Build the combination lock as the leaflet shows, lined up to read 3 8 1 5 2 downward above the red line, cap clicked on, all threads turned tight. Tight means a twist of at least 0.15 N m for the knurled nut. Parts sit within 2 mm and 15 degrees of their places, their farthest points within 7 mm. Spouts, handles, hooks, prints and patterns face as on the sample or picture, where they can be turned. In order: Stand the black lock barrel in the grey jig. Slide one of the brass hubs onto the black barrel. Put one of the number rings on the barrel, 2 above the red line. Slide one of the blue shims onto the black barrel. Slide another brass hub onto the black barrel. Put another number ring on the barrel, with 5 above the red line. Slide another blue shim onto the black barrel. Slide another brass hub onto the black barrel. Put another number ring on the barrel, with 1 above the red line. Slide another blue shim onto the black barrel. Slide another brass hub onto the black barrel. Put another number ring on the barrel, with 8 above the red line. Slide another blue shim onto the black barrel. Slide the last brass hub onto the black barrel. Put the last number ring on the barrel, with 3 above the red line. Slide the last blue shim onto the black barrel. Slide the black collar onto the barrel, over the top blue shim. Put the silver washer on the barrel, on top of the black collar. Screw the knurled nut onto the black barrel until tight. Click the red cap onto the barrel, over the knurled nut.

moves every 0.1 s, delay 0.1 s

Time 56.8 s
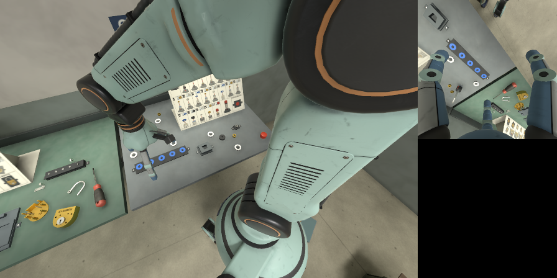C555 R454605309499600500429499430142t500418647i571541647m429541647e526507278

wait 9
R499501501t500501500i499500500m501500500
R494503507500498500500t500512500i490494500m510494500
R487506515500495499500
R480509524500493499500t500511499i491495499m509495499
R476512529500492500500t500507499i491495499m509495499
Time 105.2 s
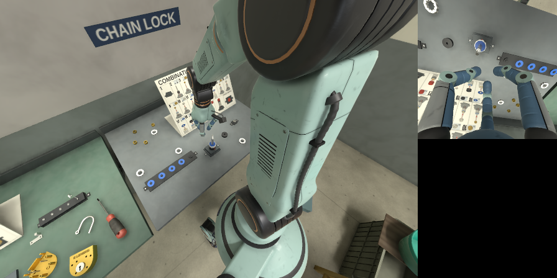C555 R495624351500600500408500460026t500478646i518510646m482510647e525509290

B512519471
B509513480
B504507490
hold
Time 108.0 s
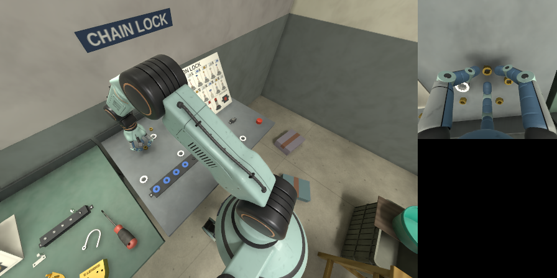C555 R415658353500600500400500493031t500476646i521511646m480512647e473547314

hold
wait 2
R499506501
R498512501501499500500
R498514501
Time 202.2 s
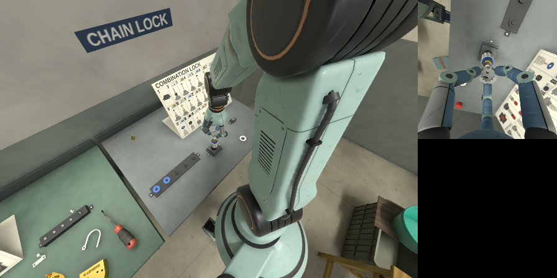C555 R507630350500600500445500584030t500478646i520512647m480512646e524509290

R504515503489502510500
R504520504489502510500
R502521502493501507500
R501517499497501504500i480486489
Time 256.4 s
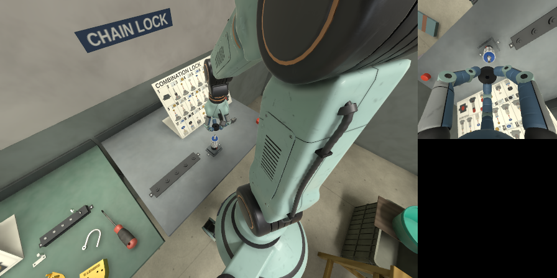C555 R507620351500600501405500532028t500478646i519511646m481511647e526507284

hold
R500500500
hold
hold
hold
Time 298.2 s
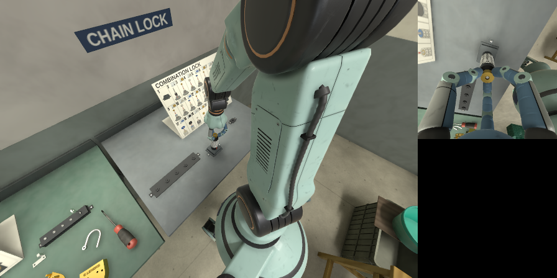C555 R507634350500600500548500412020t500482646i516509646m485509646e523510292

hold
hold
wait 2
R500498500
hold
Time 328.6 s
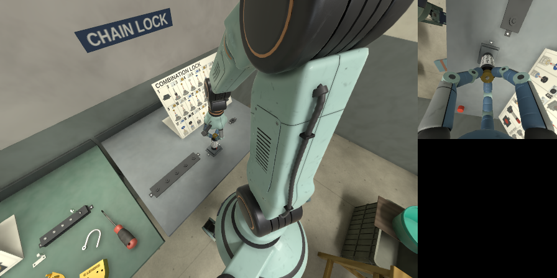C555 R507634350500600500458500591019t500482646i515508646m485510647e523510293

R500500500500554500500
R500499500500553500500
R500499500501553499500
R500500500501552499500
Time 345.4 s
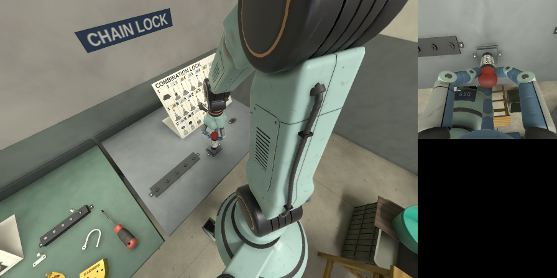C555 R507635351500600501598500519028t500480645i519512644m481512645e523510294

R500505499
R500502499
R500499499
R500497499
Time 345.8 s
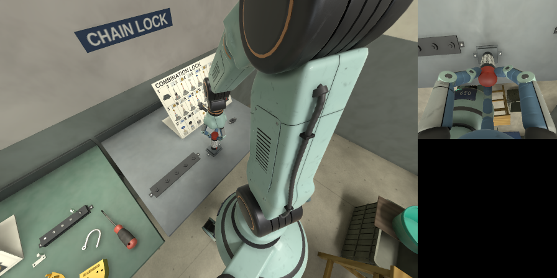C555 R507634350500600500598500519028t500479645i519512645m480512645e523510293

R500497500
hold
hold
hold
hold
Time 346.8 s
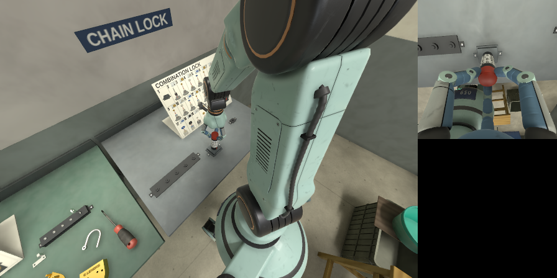C555 R507634350500600500598500519028t500479645i519512645m480512645e523510293

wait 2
Rt500517492i480488489m521488489
Rt500500499i499500500m501500500
Rt500498500i501501500m498501500
Rt500496500i503502500m497502500
hold
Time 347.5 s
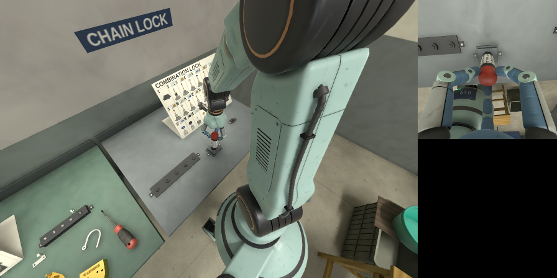C555 R507634350500600500598500519033t500476646i521513646m478514646e523510293

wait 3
Rm500499500
hold
hold
R500491500
R501481500
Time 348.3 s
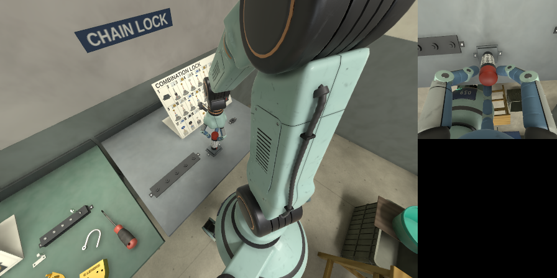C555 R507633350500600500598500519037t500474646i523514646m477514646e523509291

R504473503t500499500
R508471508t500498500i501500500m499501500
R514471514t500498501i502500501
R518473517t500498501m498501501
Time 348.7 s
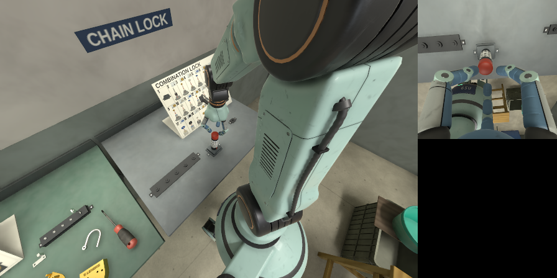C555 R509623352500600500598500519037t500473646i523514646m477514646e525508286

R515480514
R510486510500500500500t500499500
R504494505i501500500
hold
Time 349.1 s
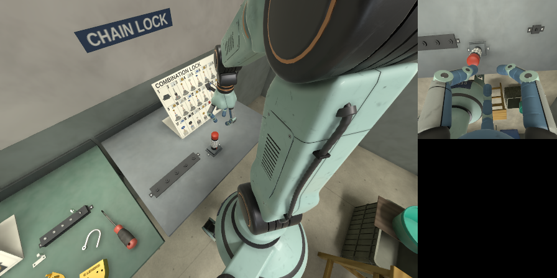C555 R515613358500600500598500519041t500471646i524514646m475515647e527507285

R500500500
hold
hold
hold
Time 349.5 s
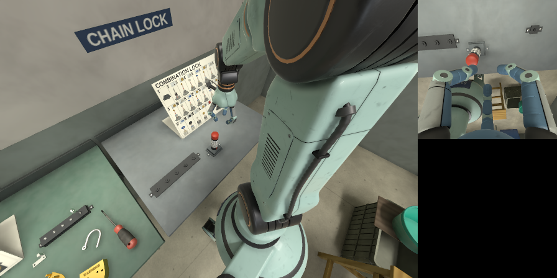C555 R515613358500600500598500520042t500471646i525514646m475515647e527507285

hold
hold
hold
hold
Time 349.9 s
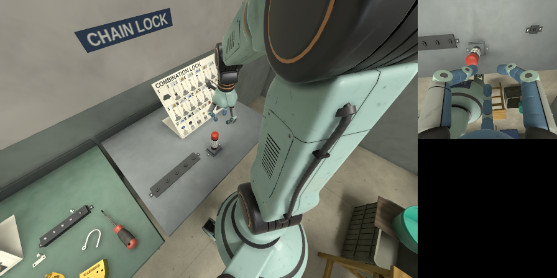C555 R515613358500600500598500520042t500471646i525514646m475515647e527507285

done
